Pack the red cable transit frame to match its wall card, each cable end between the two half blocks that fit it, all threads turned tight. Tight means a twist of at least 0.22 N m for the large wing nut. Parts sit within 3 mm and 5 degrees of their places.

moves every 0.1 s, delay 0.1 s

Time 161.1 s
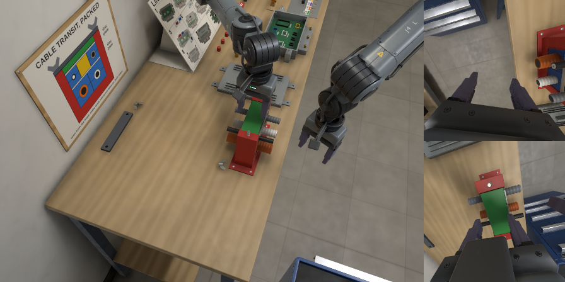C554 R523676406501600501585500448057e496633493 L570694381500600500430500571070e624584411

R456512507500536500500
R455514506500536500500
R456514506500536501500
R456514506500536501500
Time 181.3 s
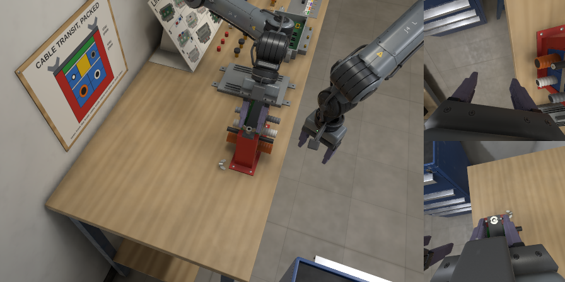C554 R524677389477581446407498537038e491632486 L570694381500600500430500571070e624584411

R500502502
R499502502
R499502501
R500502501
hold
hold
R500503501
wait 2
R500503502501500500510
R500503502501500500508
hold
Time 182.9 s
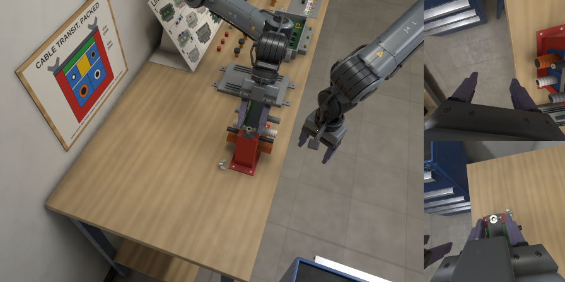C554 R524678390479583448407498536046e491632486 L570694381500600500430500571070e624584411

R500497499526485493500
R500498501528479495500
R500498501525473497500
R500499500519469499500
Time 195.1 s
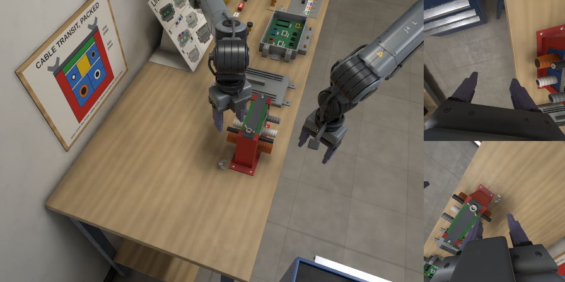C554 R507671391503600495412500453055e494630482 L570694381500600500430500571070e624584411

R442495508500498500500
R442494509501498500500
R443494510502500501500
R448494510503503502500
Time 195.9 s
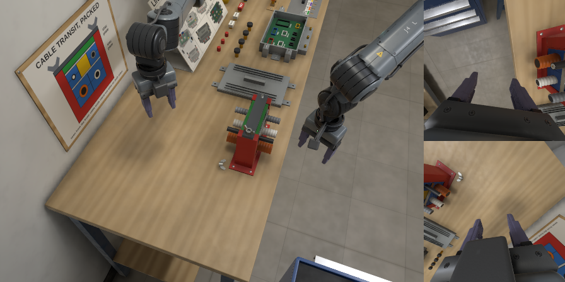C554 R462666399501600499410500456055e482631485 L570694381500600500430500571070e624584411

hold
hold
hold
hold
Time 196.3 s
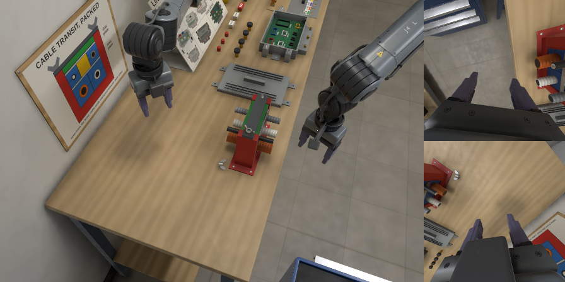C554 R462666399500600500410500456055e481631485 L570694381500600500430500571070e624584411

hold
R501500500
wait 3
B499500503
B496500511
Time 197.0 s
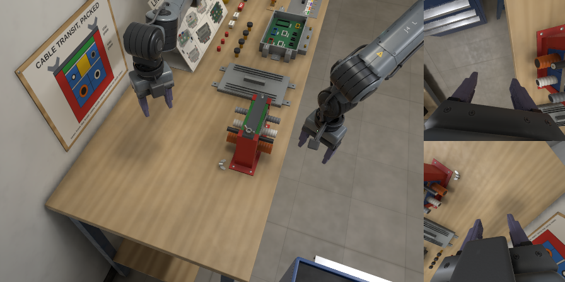C554 R462666399500600500410500456055e481631485 L570694381500600500430500571070e624584411

B491500522
R501500500 B486500533
B482500544
B479500554
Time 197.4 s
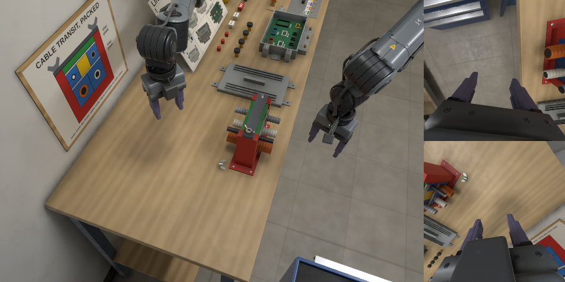C554 R472666397500600500414500449055e484631484 L581694387500600500424500565070e630584419

B476500562
B473500568
B471500572
B470499575
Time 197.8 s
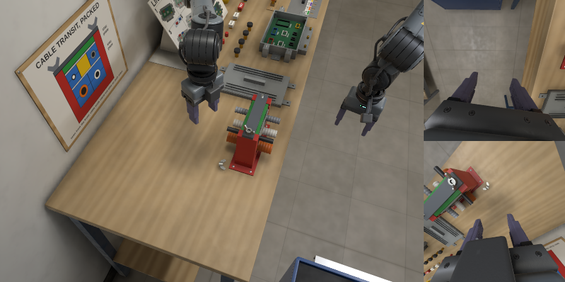C554 R496666394500600500425500433055e490631482 L605694406500600500413500549070e647584445

B469499577
R499500500 B470499576
B471499574
B473499569
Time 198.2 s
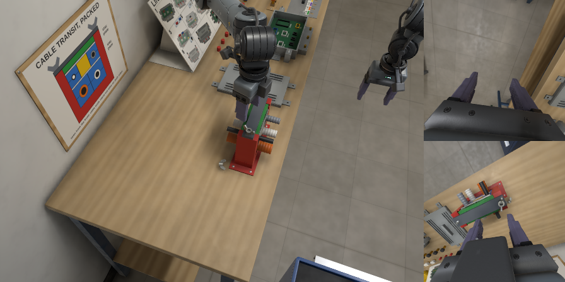C554 R529666398500600500445500416055e502631481 L632694438500600500403500525070e662584491

B475500563
B478500555
B481500547
B485500537
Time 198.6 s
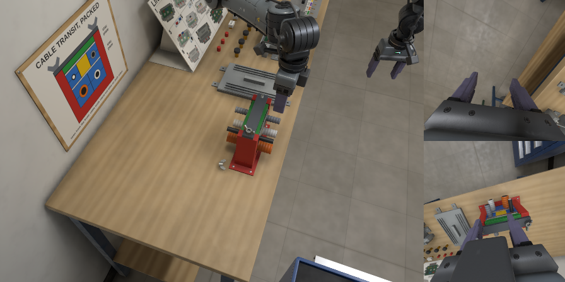C554 R550666405500600500461500408055e508631483 L644694462500600500400500508070e665584520

B490500526
B495500514
hold
hold
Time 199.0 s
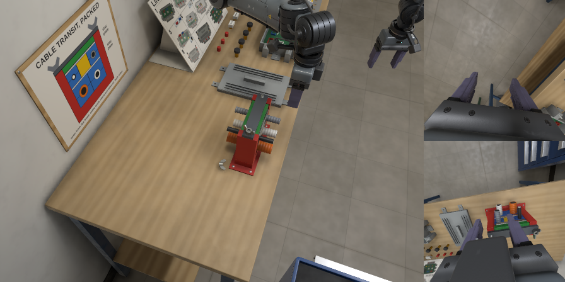C554 R556666408500600500466500406055e510631483 L646694470500600500400500503070e665584528

hold
hold
hold
R487500494499498498500
R473500487499496496500
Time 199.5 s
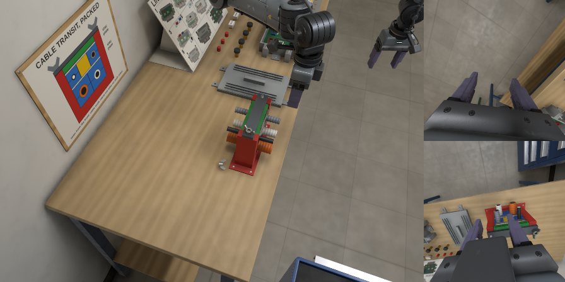C554 R555666408500600500465500406055e510631483 L646694469500600500400500503070e665584528

R459502482499494495500
R451504478498492495500
R445507477499491498500
R444511478500490502500
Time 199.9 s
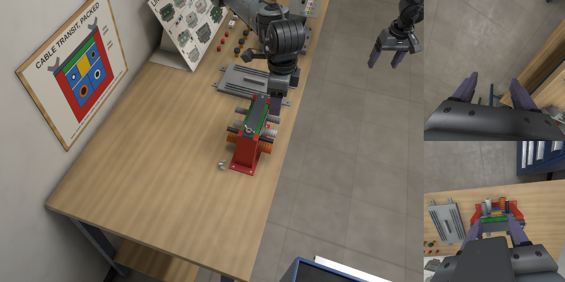C554 R536668399508600498476500403055e510632486 L646694469500600500400500503070e665584528

R447518477500490503500
R452527477500492500500
R463539479499495494500
R476548484498497488500
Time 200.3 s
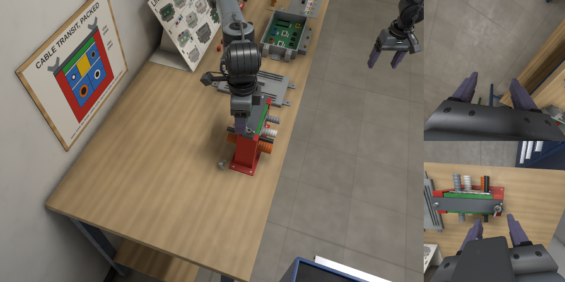C554 R515675391507600500488501401055e508630481 L646694469500600500400500503070e665584528

R490554492498498482500
R499553497498499480500
R505543500498499483500
R505530501498499487500
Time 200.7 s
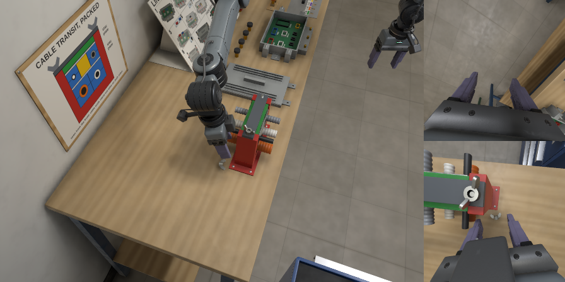C554 R509698387531595498492501400055e514627473 L646694469500600500400500503070e665584528

R504515500499500493500
hold
R500500500
hold
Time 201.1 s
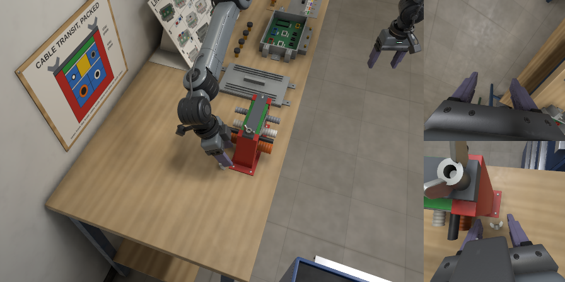C554 R511706387543590497492500400055e514625469 L646694469500600500400500503070e665584528

hold
hold
R500515500500501500500
R500529500
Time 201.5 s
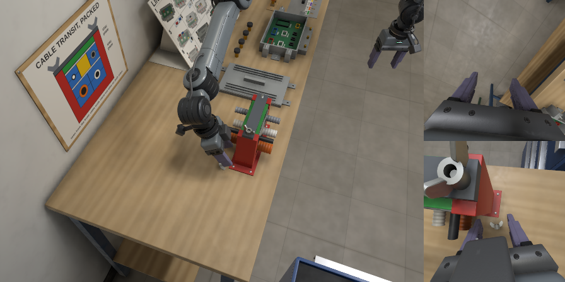C554 R511706387542591497492500400055e514625469 L646694469500600500400500503070e665584528

R499531500500501500500
R499526499
R500515500
R500505500
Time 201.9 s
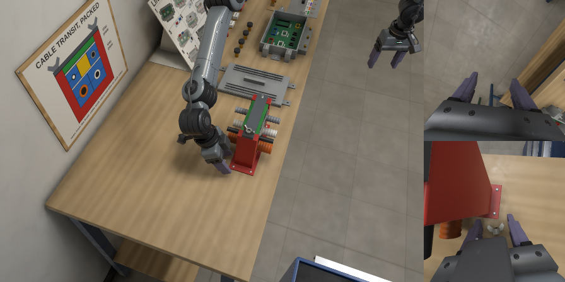C554 R510719387543590496491500400055e507623464 L646694469500600500400500503070e665584528

hold
hold
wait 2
R500500500500501500477
hold
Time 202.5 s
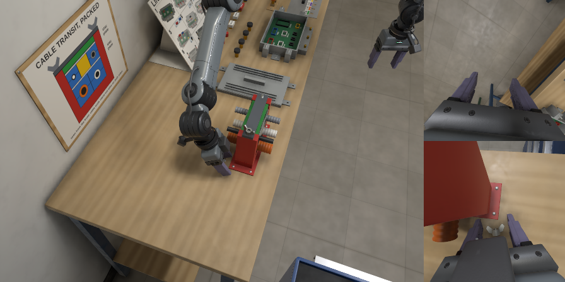C554 R511720387542590496491500400055e507623463 L646694469500600500400500503070e665584528

hold
hold
hold
hold
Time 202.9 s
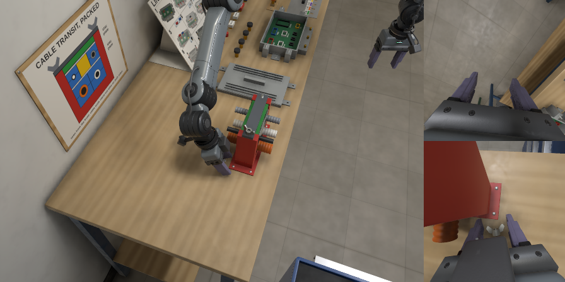C554 R511720387542590496490500401039e507623464 L646694469500600500400500503070e665584528

hold
hold
R500492500
R500478500
R499464501501505502500
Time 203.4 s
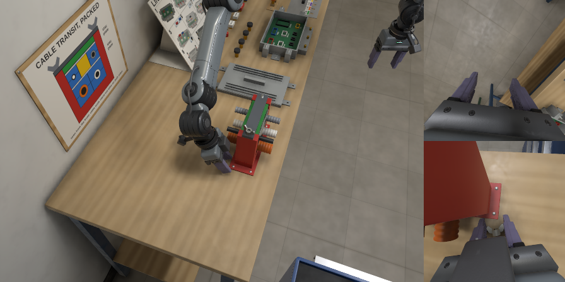C554 R510718387542591496490500401038e508623465 L646694469500600500400500503070e665584528

R497452501501513506500
R496444500502521508500
R495440499503528508500
R496442496504532508500
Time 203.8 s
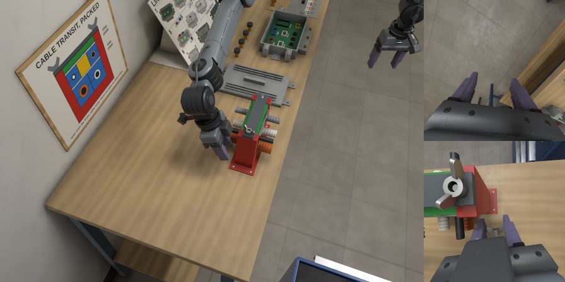C554 R509695387532594489467500406038e519628479 L646694469500600500400500503070e665584528

R498448495505536507500
R500456492505538505500
R503464490504538503500
R507471487503538501500
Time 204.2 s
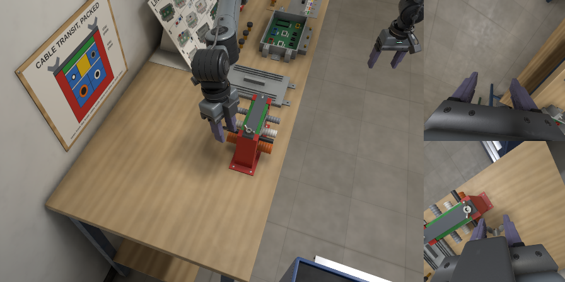C554 R508674384515597482423500437038e510630482 L646694469500600500400500503070e665584528

R512477486501539500500e478495481
R518484489496538499500e484496487
R524491495490536498500
R527499507482531499500
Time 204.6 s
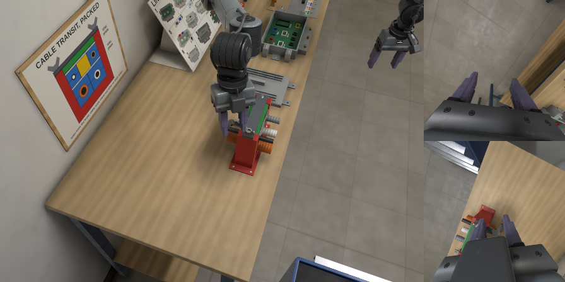C554 R513665379504597477401500483038e504629477 L646694469500600500400500503070e665584528

R528504521473524501500
R525508535467515504500e493515566
R520508542465506506500e488510578
R515506543464499506500e476502577
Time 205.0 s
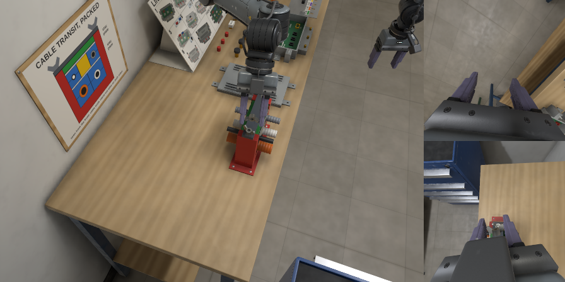C554 R525666387489582444402500520038e501634494 L646694469500600500400500503070e665584528

R513504542463493506500e463494566
R512503539463488505500
R511503535463484503500
R510503529465481501500
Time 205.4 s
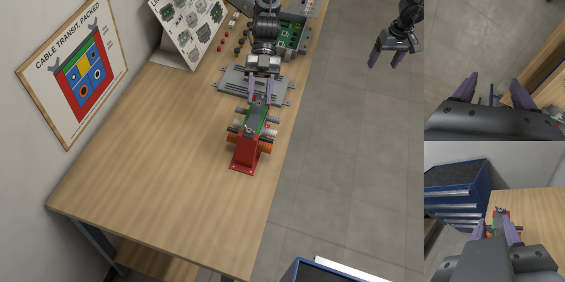C554 R531668407491533406400501510038e484631525 L646694469500600500400500503070e665584528

R509502523466479499500
R508501518468478497500
R507500516469478494500
R505501515473480493500
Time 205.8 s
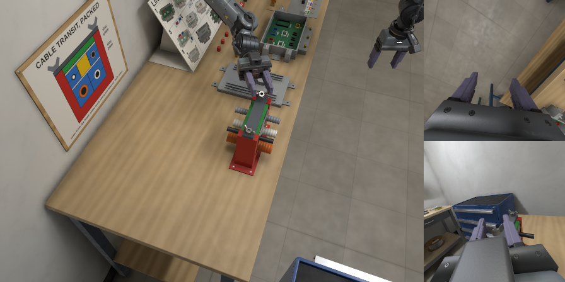C554 R535669416518490402402500482038e477629523 L646694469500600500400500503070e665584528

R504504512480485494500
R503504508488491496500
R502502504495496498500
hold
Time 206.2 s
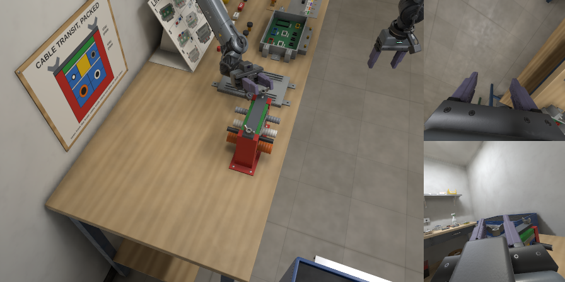C554 R537670422537458417409499460038e485633517 L646694469500600500400500503070e665584528

hold
hold
hold
R500503500
R499506500
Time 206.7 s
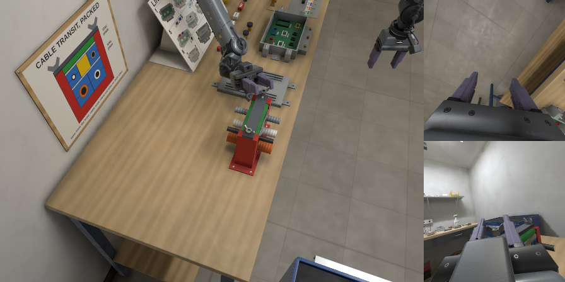C554 R537671422537458417409499459038e485633517 L646694469500600500400500503070e665584528

R499506500500501499500
R501505501500501499500
R501504500
hold
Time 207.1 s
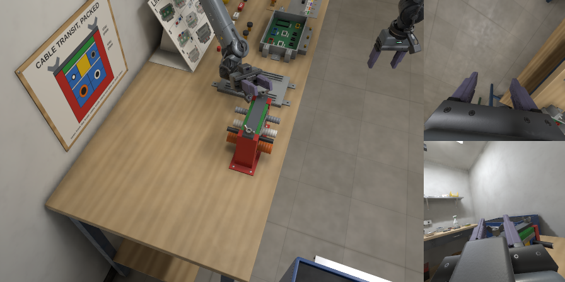C554 R536672422536456418408500460038e488633517 L646694469500600500400500503070e665584528

hold
R501501500
R501497500
hold
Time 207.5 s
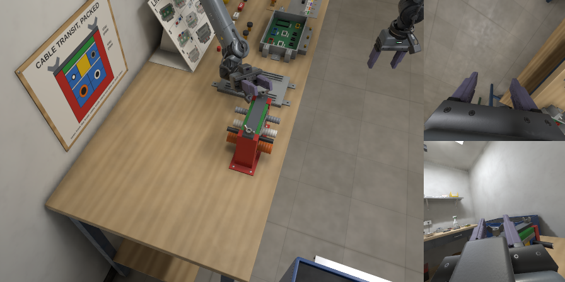C554 R536672422536457417408500460038e487633517 L646694469500600500400500503070e665584528

hold
R501497500499500500510
R501497500499499500508
hold
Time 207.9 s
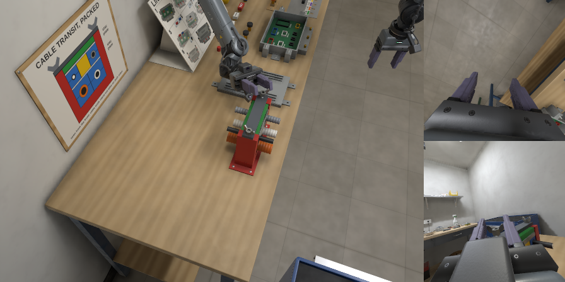C554 R537671422536458417408500460038e486633517 L646694469500600500400500503070e665584528

hold
hold
hold
R500498500500501500500
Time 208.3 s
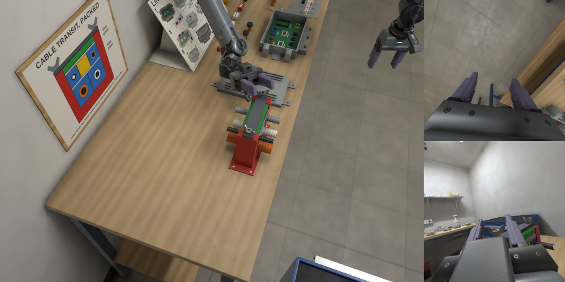C554 R537671422537458417409500459046e486633517 L646694469500600500400500503070e665584528

R500488499502502501500
R501479498506503502500
R501485494517507506500
R504496491527510510500
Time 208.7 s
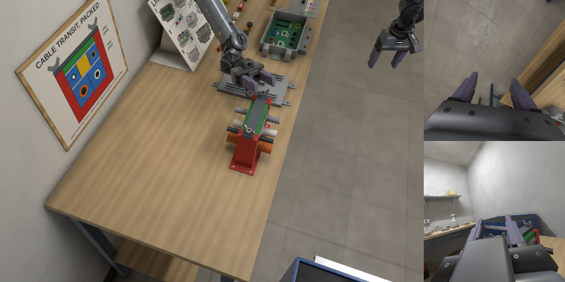C554 R537665421534465413407500464046e475629520 L646694469500600500400500503070e665584528

R507503490533510511500
R508505489536508511500e482492500
R509506489537504511500
R508507490537500510500
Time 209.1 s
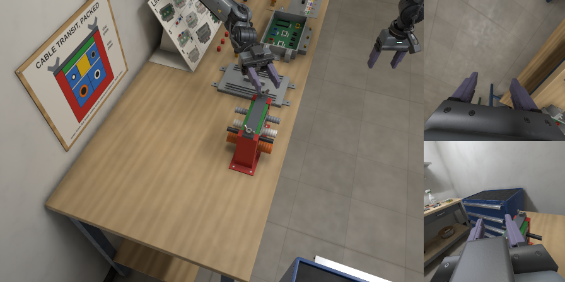C554 R540666416524517404403500476046e466626521 L646694469500600500400500503070e665584528

R506508493536497510500
R502508496536494510500
R496507501534495510500
R491505505530497510500e528512503
